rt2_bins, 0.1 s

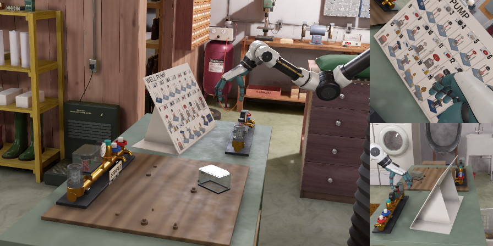R 548 -449 1048, 0 0 -100, 98 -18 0, 70, tips 15 4 125, 21 90 126, 4 90 125, -13 90 122, -27 92 108. Base. Camera 1159 1343 1482, -22 -93 -28, -97 22 4

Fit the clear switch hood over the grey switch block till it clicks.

0 127 128 128 128 128 128 69 128 128 128 128 128 128 128 128 128 128 128 128 128 128 128 129 129 131
